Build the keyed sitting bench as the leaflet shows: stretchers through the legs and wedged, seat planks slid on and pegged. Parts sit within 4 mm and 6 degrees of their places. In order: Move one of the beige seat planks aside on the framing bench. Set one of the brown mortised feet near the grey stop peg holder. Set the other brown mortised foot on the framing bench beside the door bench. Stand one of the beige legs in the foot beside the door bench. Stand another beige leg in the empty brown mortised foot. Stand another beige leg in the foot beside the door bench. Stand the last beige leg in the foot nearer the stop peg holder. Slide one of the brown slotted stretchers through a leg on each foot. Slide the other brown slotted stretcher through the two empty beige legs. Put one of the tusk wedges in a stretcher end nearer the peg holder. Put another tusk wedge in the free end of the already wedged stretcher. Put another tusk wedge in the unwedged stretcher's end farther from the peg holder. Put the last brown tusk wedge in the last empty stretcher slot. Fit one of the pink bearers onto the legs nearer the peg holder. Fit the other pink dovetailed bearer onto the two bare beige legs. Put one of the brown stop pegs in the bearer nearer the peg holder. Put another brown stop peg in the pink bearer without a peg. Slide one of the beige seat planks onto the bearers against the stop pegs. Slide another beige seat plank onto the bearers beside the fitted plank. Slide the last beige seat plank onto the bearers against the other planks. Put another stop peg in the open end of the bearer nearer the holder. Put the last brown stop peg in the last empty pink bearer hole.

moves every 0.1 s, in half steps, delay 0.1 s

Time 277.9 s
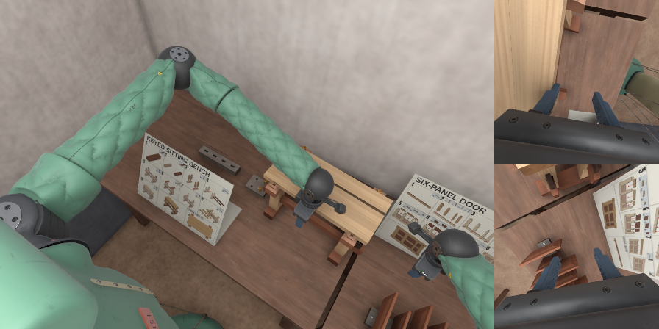C557 R616735309509599510570486570063e599640184 L538740349499600500437499422062e442647420

L499500503
hold
hold
hold
Re501502506 L494480499e500486500
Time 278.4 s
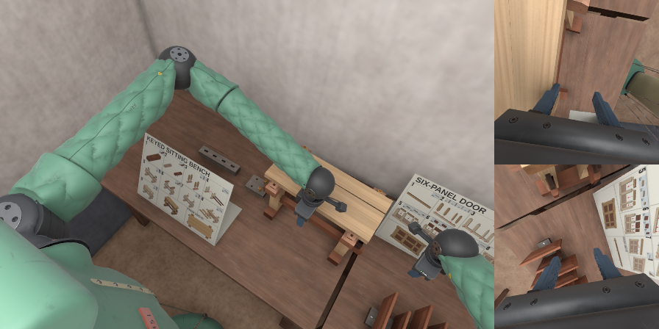C557 R616735309509599510570486570063e599640184 L539740350499600500437499422062e442647420

L490462499499500498500e490474504
Re502502511 L473450521497500495500
L455454549496500493500
L446460576495498492500
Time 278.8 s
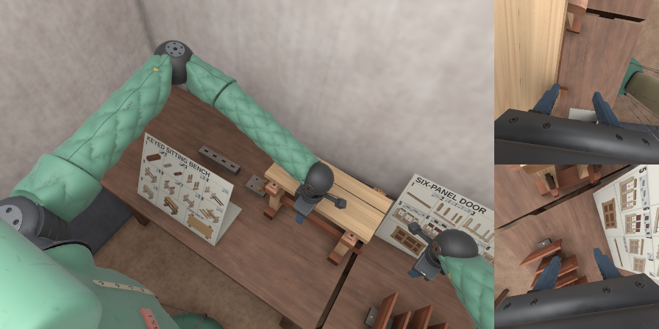C557 R616735309509599510570486570063e599640184 L536732353502600499437500422063e433640424

L438480586492496491500
L439480590492496491500
L440480589494498490465
L441482587494498490500e388502521
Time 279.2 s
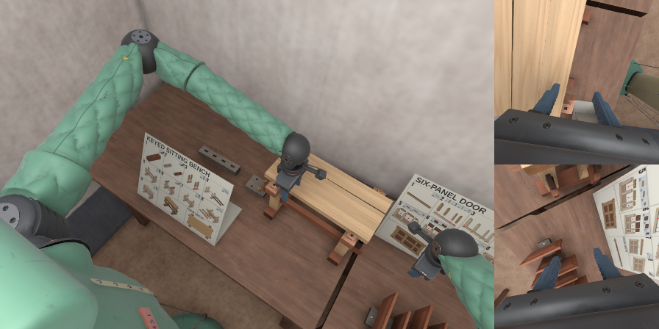C557 R616735309509599510570486570063e599640184 L524727371508599493439500421063e408641432

L439484590494498490500e385504516
L440490589493498488500e386510510
L440504589491496489500e394518505
L446528583492496491500
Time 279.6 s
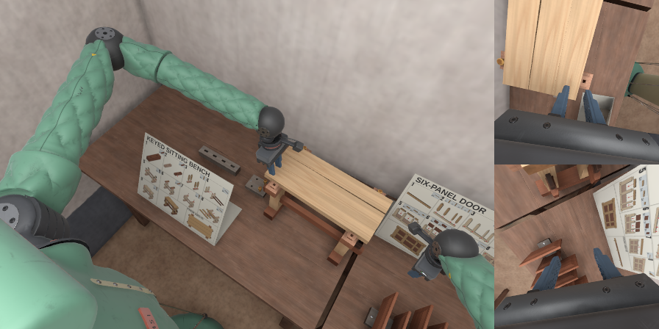C557 R616735309509599510570486570063e599640184 L512724390517598488440501420028e383643435

L454558569494498490500
L465588550495498492500
L480598529496498493500e485544498
L490606514497498495500
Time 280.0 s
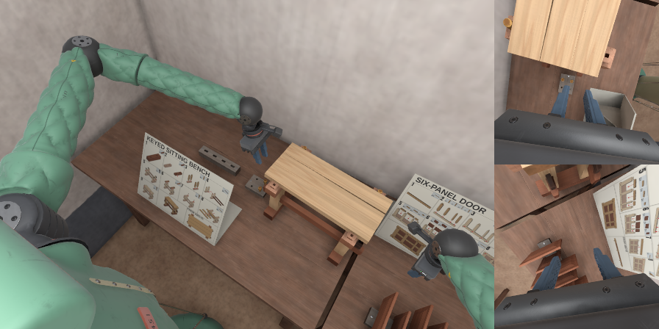C557 R616735309509599510570486570063e599640184 L504735403523596484442500419028e372650434

L493608504
L495612503498498497500
L497610502e517552497
L495604503500498496500e521544496
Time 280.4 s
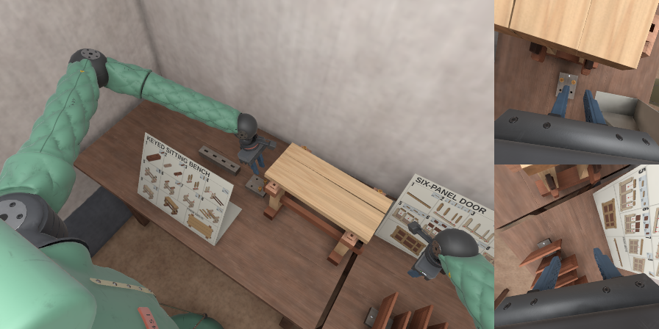C557 R616735309509599510570486570063e599640184 L503761406525595482443500418028e374663433

L497588502500500496500
L497568502498500497500
L497548499
L498528501
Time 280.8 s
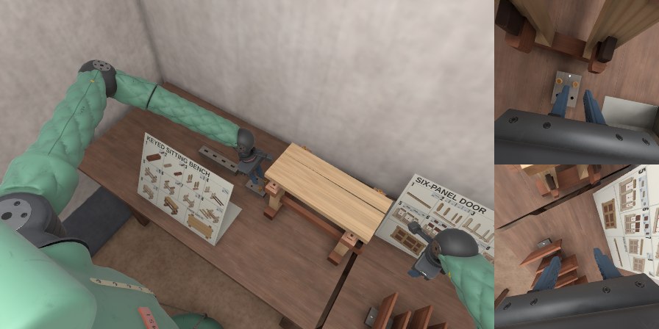C557 R616735309509599510570486570063e599640184 L502778406528594481443500418028e376670433

L497518499
hold
L499502498
hold
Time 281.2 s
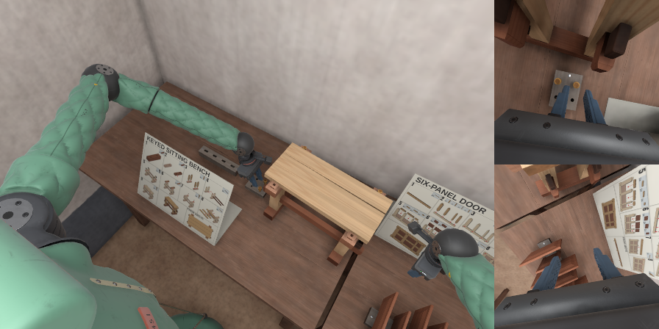C557 R616735309509599510570486570063e599640184 L502781406528594481443500418028e376671432

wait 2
L499512498
L502524496
L504534495499498498500
L502536496e520516497
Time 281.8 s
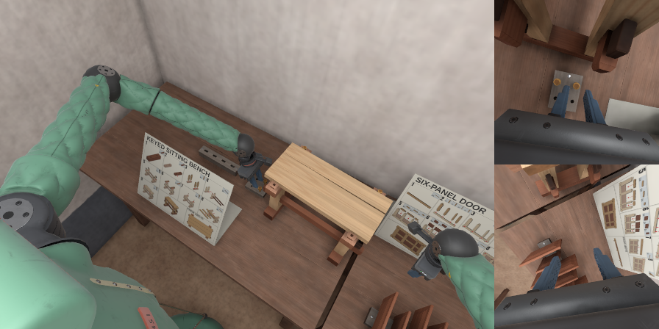C557 R616735309509599510570486570063e599640184 L503785406528594481443500418028e378674432

L501532497
L502522496
L501516497
L501510497
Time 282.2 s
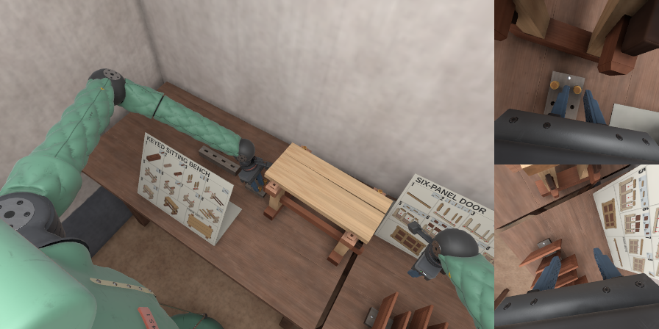C557 R616735309509599510570486570063e599640184 L504791405529594480444500417028e380676432

L499506498
hold
L497502499500500500472
hold
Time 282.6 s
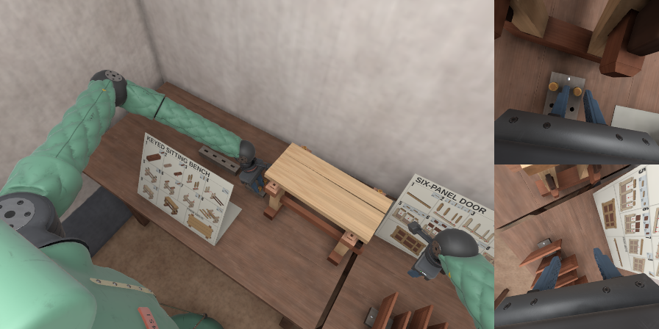C557 R616735309509599510570486570063e599640184 L504792405529594481444500417028e381676431

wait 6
L499500498
hold
hold
L499500498
hold
L499498498
L499482498
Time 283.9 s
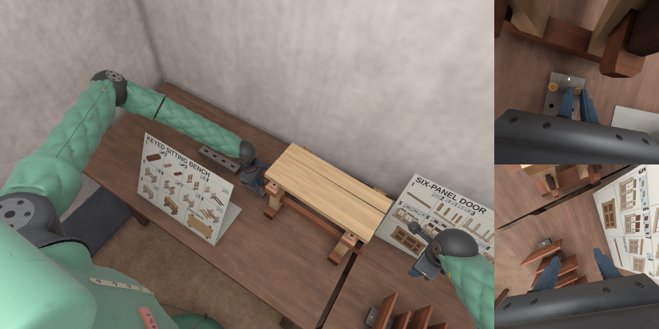C557 R616735309509599510570486570063e599640184 L504792405528594481444500417013e381676431

L499460498
L494436499502496499500
L492420498500488500500e478462507
L489404497500480500500e474452507
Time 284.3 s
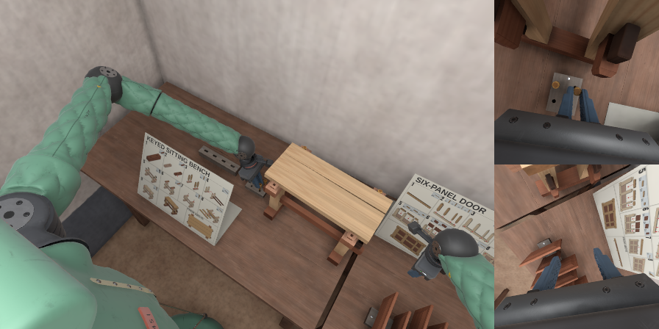C557 R616735309509599510570486570063e599640184 L503779405529594482447501415013e376670433

L486398497500474500500e465452505
L483394496500470500500e462456503
L483392496498468501500e463456502
L483394496498470501500e467462500
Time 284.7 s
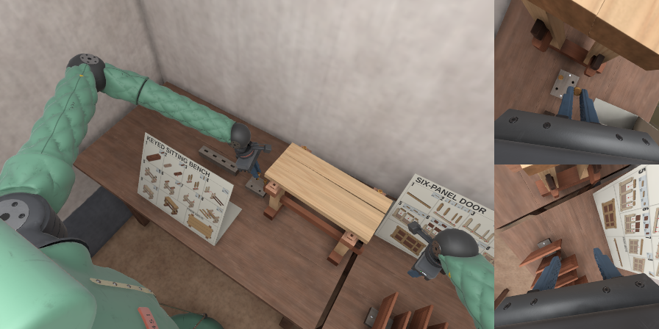C557 R616735309509599510570486570063e599640184 L500757404532594489466500406013e367660433

L483390496500470500500e468458499
L482394494500470500500e468458499
L482396494500470500500e475464497
L486398492500468500500e480462498
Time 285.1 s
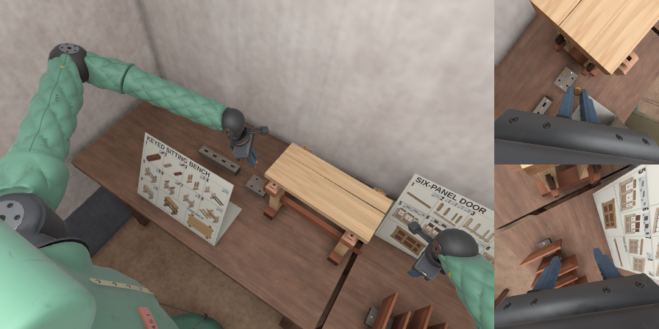C557 R616735309509599510570486570063e599640184 L497734404534594496488500401013e359651433

L489404490500466500500
L498426485500464500500
L506446480500462500500
L514468473500462500500
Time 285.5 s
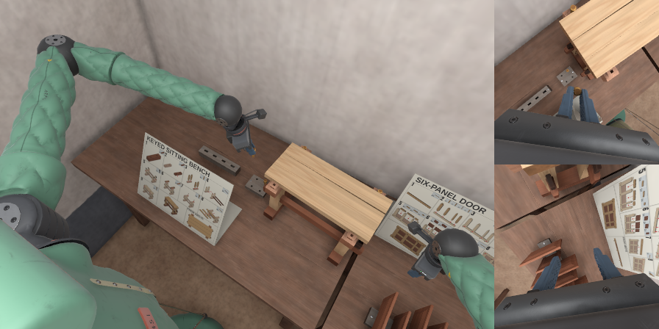C557 R616735309509599510570486570063e599640184 L497718401534594505514501401013e359645433

L519482469500462500500
L522498467500464500500e559494508
L527510464500464500500
L531520462500462500500
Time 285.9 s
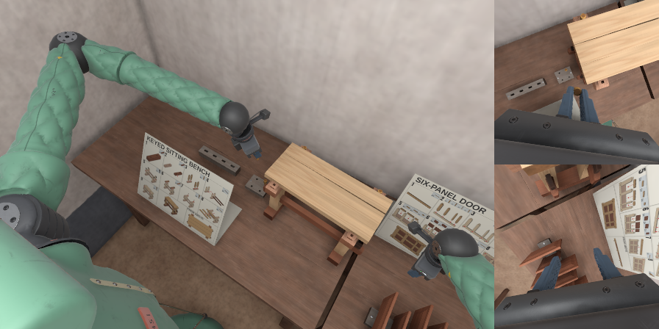C557 R616734309509599510570486570063e599640184 L502716394531594514541501409013e370644434

L532528461500462500500
L533532458500462500500
L533534458499464498500
L531534462499466498500e582520496
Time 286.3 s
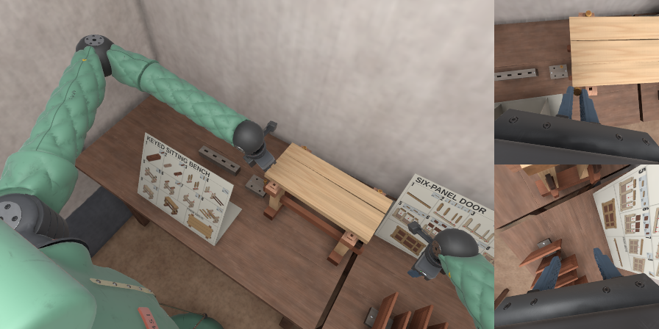C557 R616735309509599510570486570063e599640184 L508722387526594521562501421013e382648435

L527528467500470500500e571520496
L519520474500478500500e553518495
L512514481500486500500e537514496
L505512490500490500500e524512497
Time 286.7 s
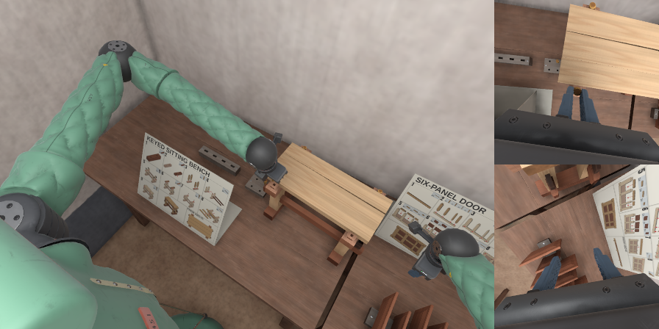C557 R616735309509599510570486570063e599640184 L514727380522594526576500435013e398652433

L502506496e515506498
L501502497
hold
hold
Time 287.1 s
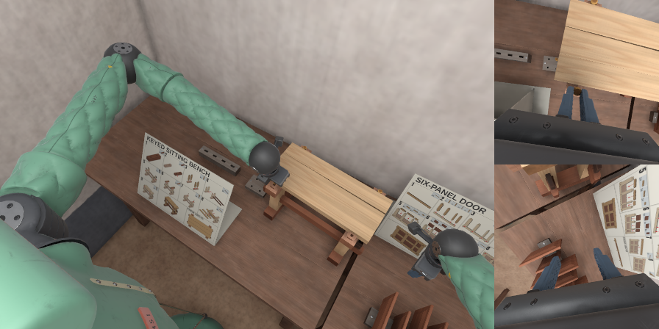C557 R616735309509599510570486570063e599640184 L514728379521594526578500437013e400653433

L497500499500498500500
L497500499
hold
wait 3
L496500500
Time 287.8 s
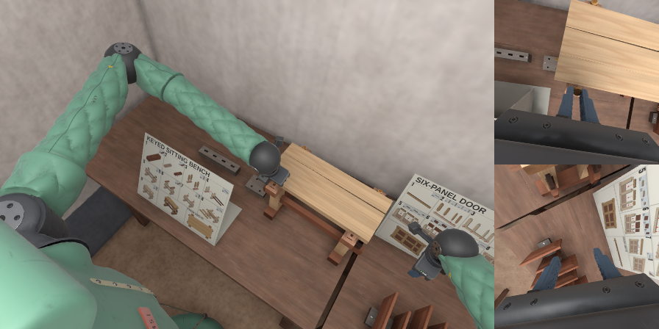C557 R616735309509599510570486570063e599640184 L514728379521594527578500438013e400653433

hold
hold
hold
L497506499501500497500
L496512498502500496500
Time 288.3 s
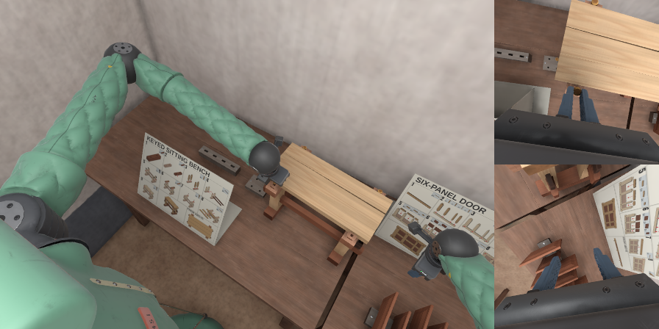C557 R616735309509599510570486570063e599640184 L514729379521594527578500438013e400653433

L494516499
L496516498
L497522499
L497528499
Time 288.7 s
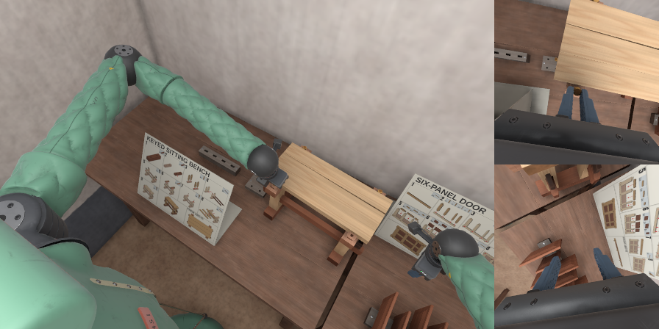C557 R616735309509599510570486570063e599640184 L514732379522593528578500438013e400656433

L497530499
L497528499e504510500
L497522499
L497516499
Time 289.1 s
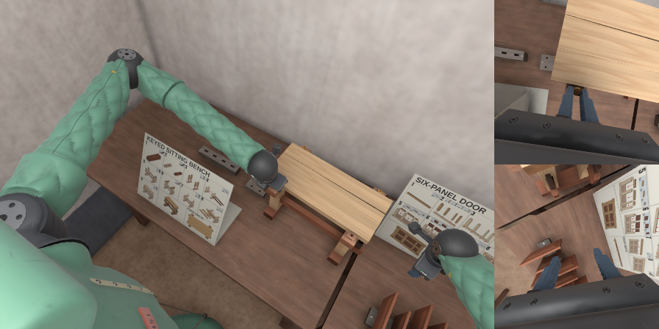C557 R616735309509599510570486570063e599640184 L514738379522594528578500438013e401658433

hold
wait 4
L497502499500500500512
hold
hold
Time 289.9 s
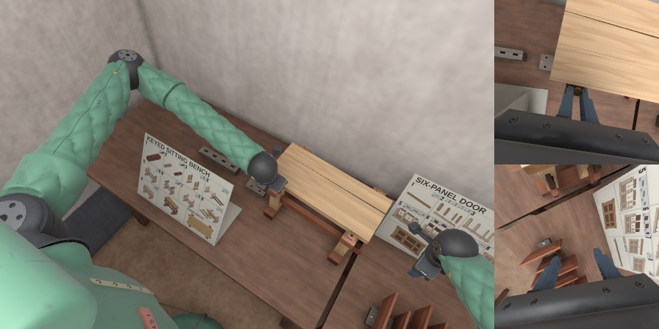C557 R616735309509599510570486570063e599640184 L514739379522593528578500438014e401659433

hold
hold
hold
L493482497
L491462496500502500510
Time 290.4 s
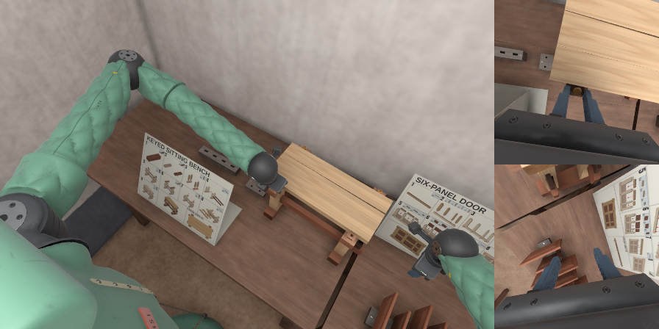C557 R616735309509599510570486570063e599640184 L514739379522594528578500438025e401658433

L484452508500512500500
L474454523500522500500
L468468539500530500500e432468507
L464486548500534500500e425474504
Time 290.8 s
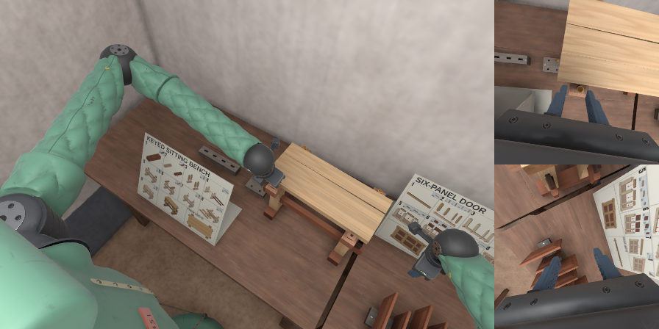C557 R616735309509599510570486570063e599640184 L510729382525594525571500430035e390652434

L465496550500536500500
L465496550500538500500
L467498549500538500500
L469502548500536500500
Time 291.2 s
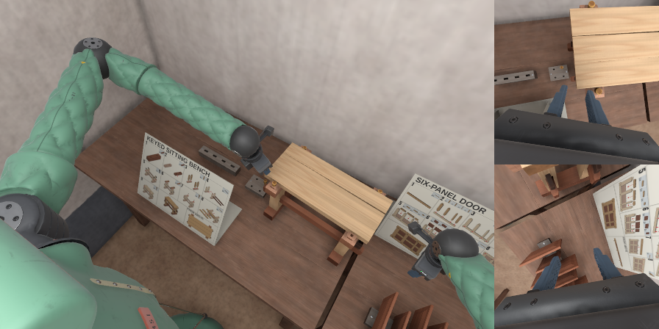C557 R616735309509599510570486570063e599640184 L504728393531594518549500413035e373649434

L472508546500536500500
L475514544500538500500e452494495
L481524540500538500500
L486534535500538500500
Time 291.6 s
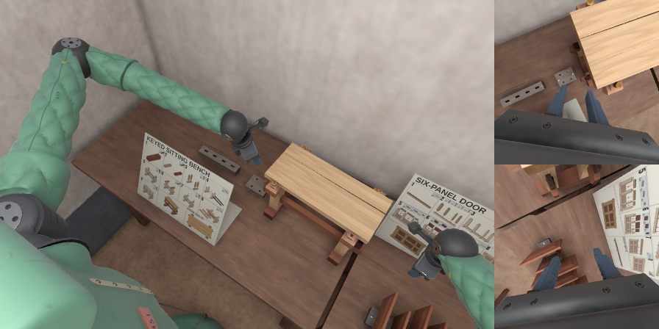C557 R616735309509599510570486570063e599640184 L499730402534594509524500403035e362648433

L492546529501538502500
L501556525501538502500
L511572521500536500500e525522503
L517584515500536500500e538526504
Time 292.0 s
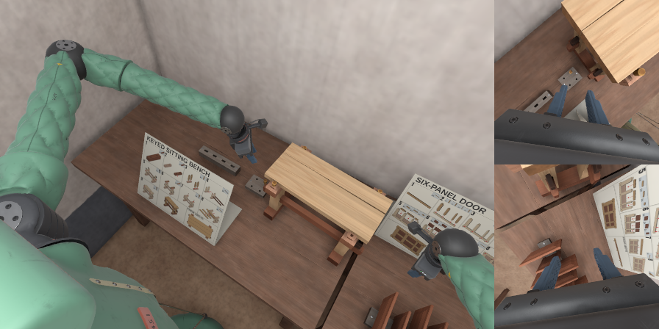C557 R616735309509599510570486570063e599640184 L498740409534594499497500400035e362652433

L519592512500538500500e547536504
L520592513500538500500e549542503
L522596512500538500500e553540502
L521592511502536499500e557542500
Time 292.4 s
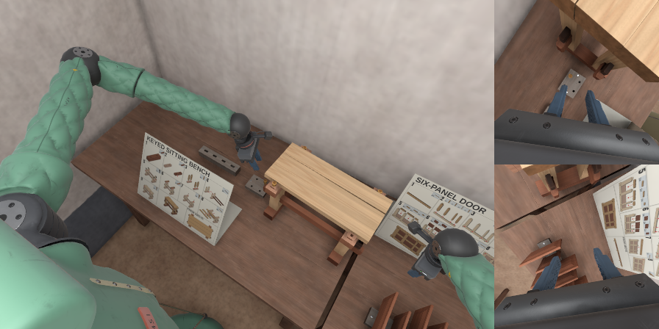C557 R616735309509599510570486570063e599640184 L503760412532594489469499405035e372660434

L518584510502532499500e553544498
L515574509500528500500e547542496
L511554507500522500500e540534496
L508536505502514499500e527520497
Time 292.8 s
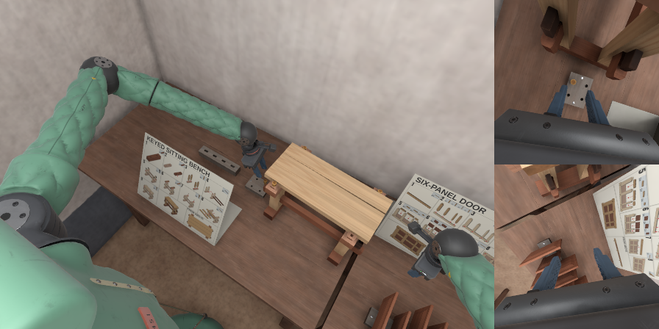C557 R616735309509599510570486570063e599640184 L507777414529594482449499414035e380667433

L504524502502508499500
L501514502500506500500
L500506500
hold
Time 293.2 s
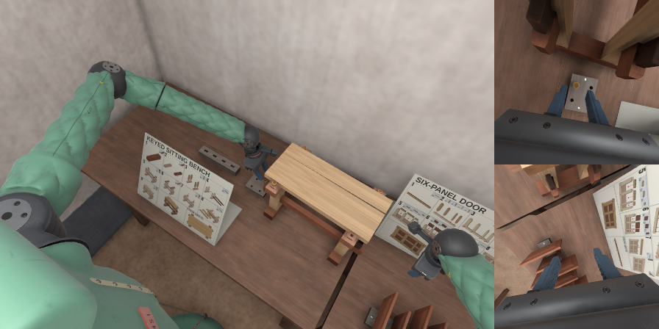C557 R616735309509599510570486570063e599640184 L508781415528594480443500418035e382669433

hold
hold
L499512498
L501524497
L502534496
